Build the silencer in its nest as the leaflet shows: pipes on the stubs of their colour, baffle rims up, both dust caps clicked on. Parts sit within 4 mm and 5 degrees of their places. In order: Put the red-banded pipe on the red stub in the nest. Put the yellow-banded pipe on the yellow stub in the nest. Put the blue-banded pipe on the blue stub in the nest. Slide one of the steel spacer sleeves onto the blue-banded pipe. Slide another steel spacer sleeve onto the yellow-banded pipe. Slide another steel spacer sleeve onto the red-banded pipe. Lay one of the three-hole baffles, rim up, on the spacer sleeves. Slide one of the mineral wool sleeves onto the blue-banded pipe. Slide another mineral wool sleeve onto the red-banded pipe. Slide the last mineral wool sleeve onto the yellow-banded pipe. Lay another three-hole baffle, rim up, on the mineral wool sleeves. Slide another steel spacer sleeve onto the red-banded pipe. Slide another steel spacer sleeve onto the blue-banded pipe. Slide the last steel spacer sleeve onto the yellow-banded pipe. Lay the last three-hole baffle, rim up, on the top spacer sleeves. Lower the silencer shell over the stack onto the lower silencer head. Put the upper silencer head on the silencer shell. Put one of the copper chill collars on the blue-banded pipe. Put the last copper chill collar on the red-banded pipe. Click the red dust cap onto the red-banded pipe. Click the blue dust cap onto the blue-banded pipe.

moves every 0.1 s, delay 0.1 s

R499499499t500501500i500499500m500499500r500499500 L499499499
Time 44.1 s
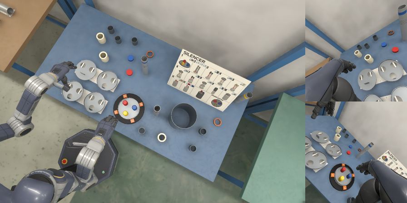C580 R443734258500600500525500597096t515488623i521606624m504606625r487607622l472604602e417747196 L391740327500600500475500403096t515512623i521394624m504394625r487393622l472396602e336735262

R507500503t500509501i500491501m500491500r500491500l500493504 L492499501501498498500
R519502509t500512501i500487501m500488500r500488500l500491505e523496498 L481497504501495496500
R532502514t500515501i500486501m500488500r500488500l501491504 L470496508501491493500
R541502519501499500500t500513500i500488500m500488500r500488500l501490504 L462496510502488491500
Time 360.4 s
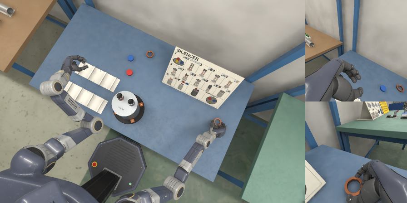C580 R608811272514575564598500478028t516517624i516576625m506544571r491540563l479539557e527757184 L412730341557577530546500411017t515469625i523437625m506437625r490460566l478461559e419755264

Ri503472492m500500497l500500498
Rm500500497r500500497l500500498
hold
Rm500500497r500501497l500501498
R498492500500499500500
R497479500m500500497r500501498l500501498
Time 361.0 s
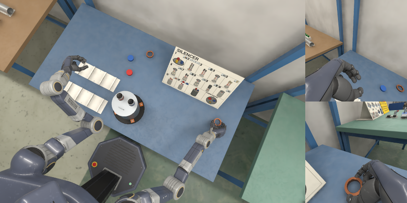C580 R608811272514576564598500478028t516517624i516576625m506544566r490541558l479540553e527757184 L412730341557577530546500411017t515469625i523437625m506437625r490460566l478461559e419754264

R488470501500497499500e502500486
R470469504500494499500e496505481
R458471506501492500500t504530492m500501498r499501499l500501499e491509481
R454472507501491500500e489509484
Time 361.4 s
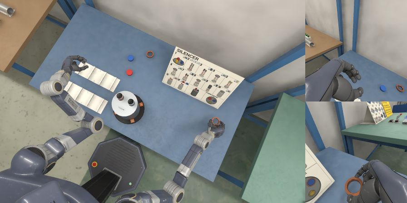C580 R599799273510575565599499485028t515517624i516576625m506544564r490541557l478541552e526758178 L412730341557577530546500411017t515469625i523437625m506437625r490460566l478461559e419755264

R453474507500490500500e490508487
R453474508500490500500e491506490
R453474508500490500500e493505492
R452474507500490500500e494503494
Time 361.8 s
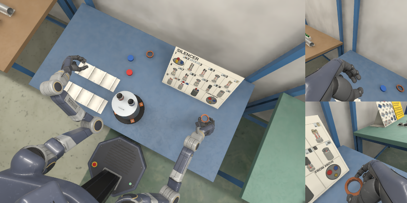C580 R579787276501575566600499499029t516517624i516576625m506545562r490542556l478542551e521762171 L412730341557577530546500411017t515469625i523437625m506437625r490460566l478461559e419755264

R452475507500490500500e496503497
R453474508500490500500e498501499
R453474507500490501500e500500502
R453474507500490501500e502499504
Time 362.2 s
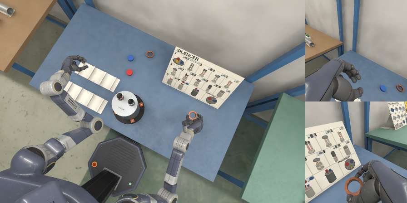C580 R558776280492575565599499513029t516517624i516576625m506545562r490542556l478542551e519764169 L412730341557577530546500411017t515469625i523437625m506437625r490460566l478461559e419755264

R453475508500490500500e505498506
R453474508500490500500e507496509
R453474508500490500500e509494513
R454474510500490500500e512492517
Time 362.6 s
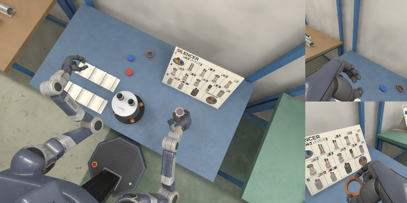C580 R537765283482576563596500528029t516517624i516576625m506545562r490542556l478542551e520763172 L412730341557577530546500411017t515469625i523437625m506437625r490460566l478461559e419755264

R454474512500490500500e514490522
R455474514500490500500e515487527
R455475514500490500500e513486531
R455475513500490501500e510485534
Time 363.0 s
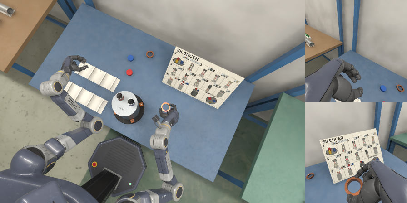C580 R516754289473576559591499542029t516517624i516576625m506545562r490542556l478542551e526758181 L412730341557577530546500411017t515469625i523437625m506437625r490460566l478461559e419755264

R454475512500490501500e508483535
R453475511501491500500e505482537
R452477509501491500500e501484536
R451481507500490500500e496485535
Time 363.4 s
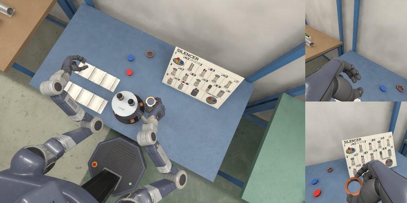C580 R495744294464575555584499555029t516517624i516576625m506545562r490542556l478542551e529751197 L412731341557577530546500411017t515469625i523437625m506437625r490460566l478461559e419755264

R452487502500490500500e493489530
R454493496500491500500e492494523
R464501493500493500500e492500512
R480510495500496500500e494506500
